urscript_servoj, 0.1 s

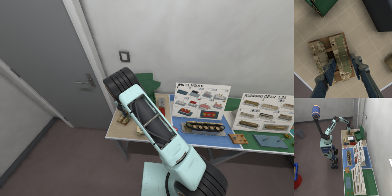R joints -51 58 -15 82 14 48 52, 456 356 39, -3 -9 -100, -33 -94 10, 43. Torso joints 409. Base. Head 6 46. Camera 0 143 747, 69 7 -72, 10 -100 0
servoj([-0.8945, 1.0054, -0.2674, 1.4231, 0.2407, 0.8303, 0.9093])
rq_move(176)
set_torso([0.409])
set_base([0.000, 0.000, 0.0000])
set_head([0.0993, 0.8002])

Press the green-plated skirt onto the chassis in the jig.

servoj([-0.8592, 0.9641, -0.2317, 1.5147, 0.2714, 0.7147, 0.8558])
